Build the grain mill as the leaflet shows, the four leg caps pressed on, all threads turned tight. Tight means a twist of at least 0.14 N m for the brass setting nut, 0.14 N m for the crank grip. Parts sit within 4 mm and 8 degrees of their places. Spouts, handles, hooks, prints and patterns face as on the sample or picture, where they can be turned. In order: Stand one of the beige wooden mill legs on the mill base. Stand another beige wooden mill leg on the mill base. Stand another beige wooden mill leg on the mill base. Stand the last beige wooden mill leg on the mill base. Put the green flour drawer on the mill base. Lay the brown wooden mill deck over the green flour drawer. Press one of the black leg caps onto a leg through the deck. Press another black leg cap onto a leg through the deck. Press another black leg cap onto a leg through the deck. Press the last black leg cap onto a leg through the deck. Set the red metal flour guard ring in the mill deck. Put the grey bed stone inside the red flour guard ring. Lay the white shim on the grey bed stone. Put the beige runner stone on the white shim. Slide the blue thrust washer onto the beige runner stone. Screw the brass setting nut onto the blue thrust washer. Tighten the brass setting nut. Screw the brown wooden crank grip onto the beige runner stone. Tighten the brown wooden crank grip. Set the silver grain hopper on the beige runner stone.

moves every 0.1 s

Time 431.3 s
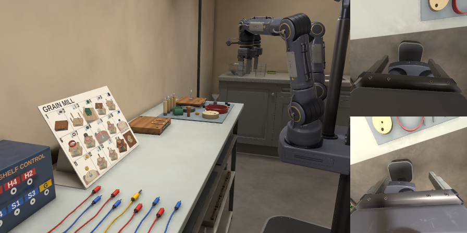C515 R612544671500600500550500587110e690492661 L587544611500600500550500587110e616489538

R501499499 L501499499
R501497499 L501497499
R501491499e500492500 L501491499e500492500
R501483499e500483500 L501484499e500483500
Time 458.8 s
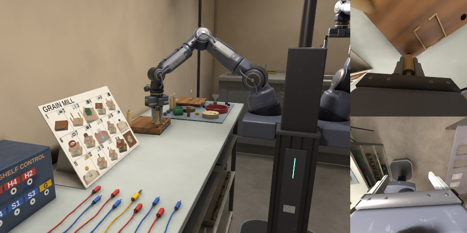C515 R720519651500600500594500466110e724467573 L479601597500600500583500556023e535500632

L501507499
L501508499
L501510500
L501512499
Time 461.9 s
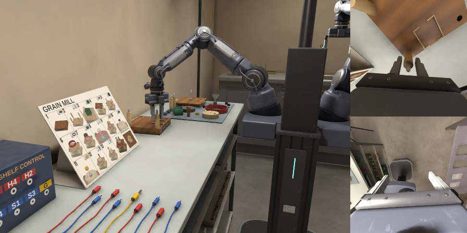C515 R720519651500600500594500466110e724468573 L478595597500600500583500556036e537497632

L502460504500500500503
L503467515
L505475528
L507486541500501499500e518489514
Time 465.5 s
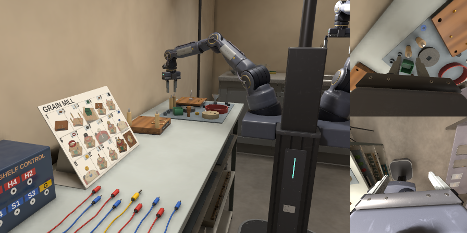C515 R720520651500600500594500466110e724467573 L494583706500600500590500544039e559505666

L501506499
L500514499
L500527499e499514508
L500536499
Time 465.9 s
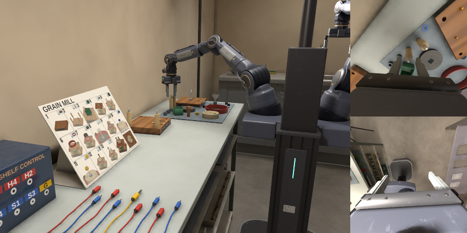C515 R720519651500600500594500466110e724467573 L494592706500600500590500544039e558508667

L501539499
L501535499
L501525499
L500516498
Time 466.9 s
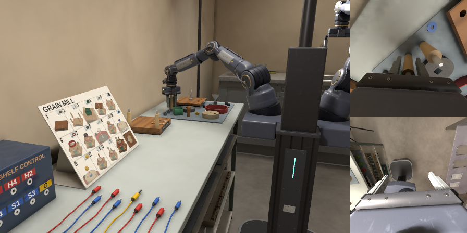C515 R720520651500600500594500466110e724467573 L494607706500600500590500544039e556517670

hold
hold
hold
hold
hold
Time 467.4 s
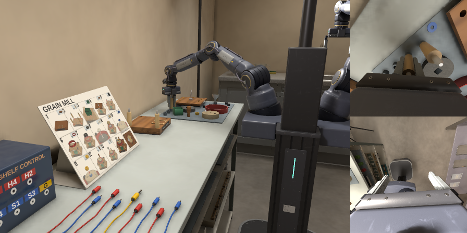C515 R720520651500600500594500466110e724467573 L494607706500600500590500544023e556517670

L501492499
L500484499
L500477499
L500472498
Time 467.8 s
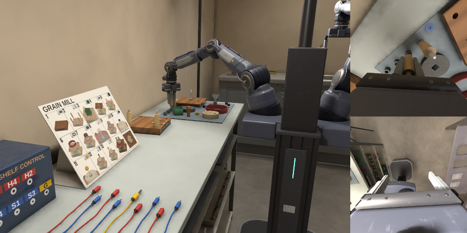C515 R720520651500600500594500466110e724467573 L494600706500600500590500544023e557514669

L497466493500499500500
L491465486500497500500
L482476474500493500500e495490490
L474488463500489500500e489496489
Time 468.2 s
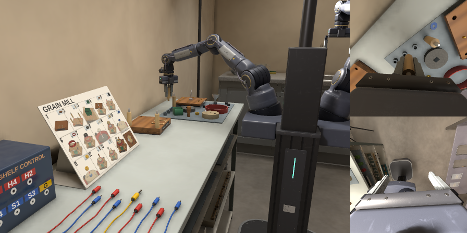C515 R720520651500600500594500466110e724467573 L489589698500600500586500551023e556507665

L471498457500486500500e484500488
L468500453500484500500e481502486
L468502453500485500500e480505485
L469502454500485500500e479508486
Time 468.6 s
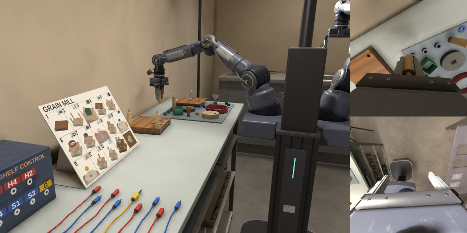C515 R720520651500600500594500466110e724467573 L475589679500600500573500569023e548508660

L469502454500485500500
L468502454500485501500
L467502453500484501500
L468502454500484500500
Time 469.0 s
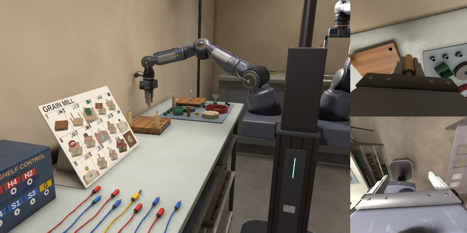C515 R720520651500600500594500466110e724467573 L463591662500600500557500582023e538513652

L473503460500487500500
L478504466500489501500
L486508479
L494510491500498500500
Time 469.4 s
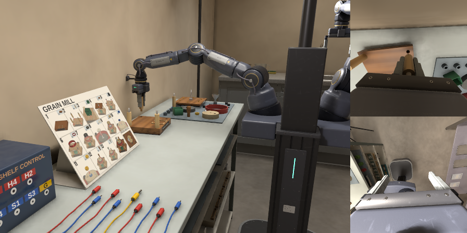C515 R720519651500600500594500466110e724467573 L453594648500600500543500590023e530519644

L499508497
hold
hold
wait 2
L501503499
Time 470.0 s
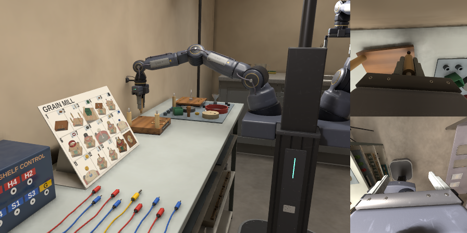C515 R720520651500600500594500466110e724467573 L453595647500600500543500590023e529521644

L501508499
L501511500
L501511499
L501509499
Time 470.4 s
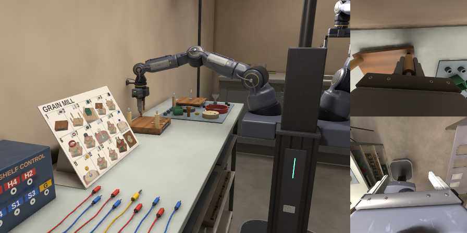C515 R720520651500600500594500466110e724467573 L453600648500600499543500590023e529523644

L501506499
L500506499
L500508499
L501511499
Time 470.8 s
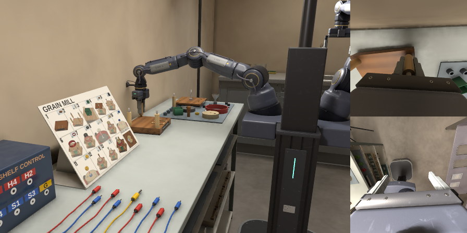C515 R720520651500600500594500466110e724467573 L453602648500600500543500590023e528524644

L501513499
L501515499
L501516499e499511503
L501514499
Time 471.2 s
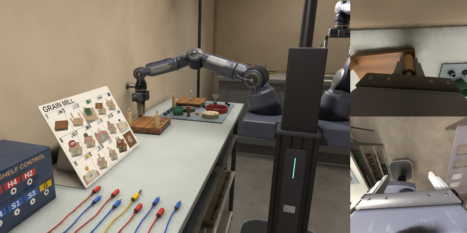C515 R720520651500600500594500466110e724467573 L453605648500600500543500590023e528526645

hold
hold
hold
L501505499
L501501499500500500513
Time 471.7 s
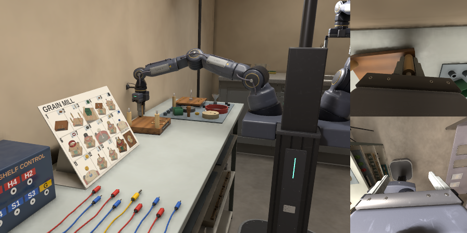C515 R720520651500600500594500466110e724467573 L453605648500600500543500590023e528527645

L502500499
hold
hold
L501498499
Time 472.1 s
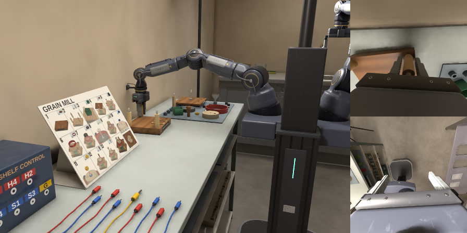C515 R720519651500600500594500466110e724467573 L453606648500600500543500590036e528526645

hold
hold
hold
L500494499
L500488499
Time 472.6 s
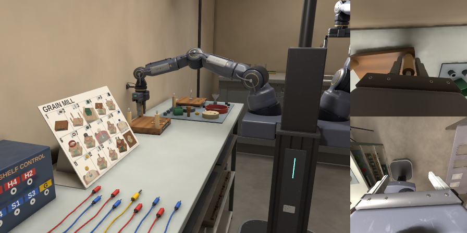C515 R720519651500600500594500466110e724467573 L453604648500600500543500590036e529525645

L501479499
L501472499
L501468499
L501467499
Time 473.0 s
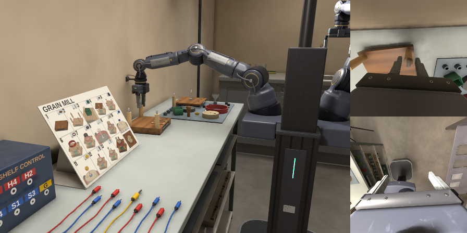C515 R720519651500600500594500466110e724467573 L453592648499600500543501590036e530520644

L501469499
L500470499
L500477498
L501484498
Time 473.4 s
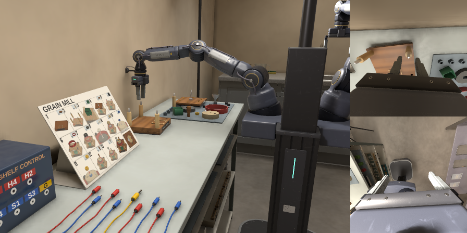C515 R720519651500600500594500466110e724467573 L453581648500600500543501590036e531515642

L501492499
hold
hold
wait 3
L500499499
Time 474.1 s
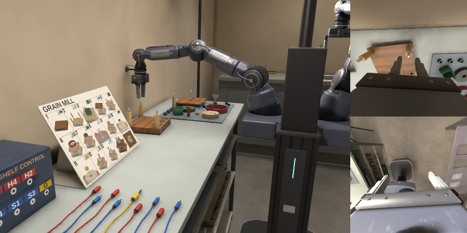C515 R720520651500600500594500466110e724467573 L453580648500600500543500590036e531515642

hold
hold
hold
B504500500
B517501499
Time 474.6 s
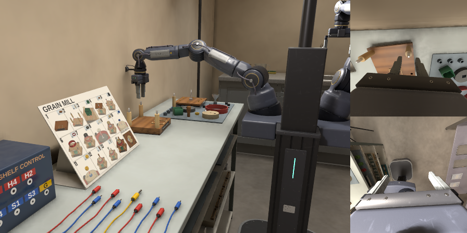C515 R720519651500600500594500466110e724467574 L453580648500600500543500590036e531515642

B531502499
L502500504500500500500 B539502500
B538501500
B526501500
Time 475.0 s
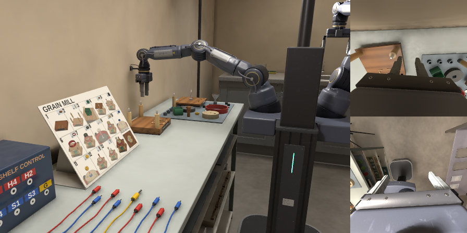C515 R725520666500600500594500466110e729467588 L457581663500600500543500590036e535515656

hold
hold
hold
hold
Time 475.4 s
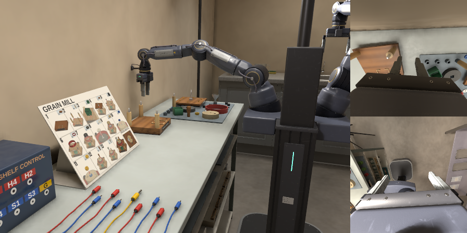C515 R725519667500600500594500466110e729467589 L457580664500600500543500590036e535515658

hold
hold
hold
hold
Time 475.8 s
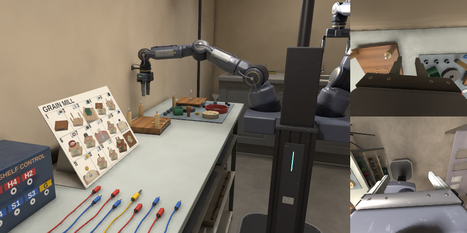C515 R725520668500600500594500466110e729467590 L458580665500600500543500590036e536515659

L505499504500499500503
L510499511
L518498522500497500500
L525499531500495500500
